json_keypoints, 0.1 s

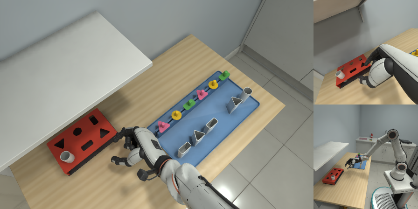R 694 -188 141, 66 46 -59, 56 -83 -1, 29, tips 21 31 177, 22 101 178, 9 62 105, -14 57 94, -31 55 84. Base. Camera 464 -120 839, 26 -37 -89, -84 -55 -2
{"arm": {"points": [614.7, -242.4, 212.3, 680.8, -167.5, 141.5, 708.1, -207.6, 141.2], "thumb": [20.9, 31.5, 176.6], "index": [21.7, 100.8, 178.2], "middle": [9.3, 61.8, 105.1], "ring": [-13.7, 57.4, 93.9], "little": [-30.5, 55.1, 84.3]}, "base": [0.0, 0.0, 0.000]}

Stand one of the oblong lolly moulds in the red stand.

{"arm": {"points": [577.7, -286.8, 211.7, 638.2, -204.4, 144.3, 669.5, -242.0, 144.1], "thumb": [21.0, 31.6, 176.6], "index": [20.7, 100.3, 178.2], "middle": [9.3, 61.9, 105.3], "ring": [-13.8, 57.5, 94.1], "little": [-29.7, 55.4, 83.9]}, "base": [0.0, -0.1, 0.000]}
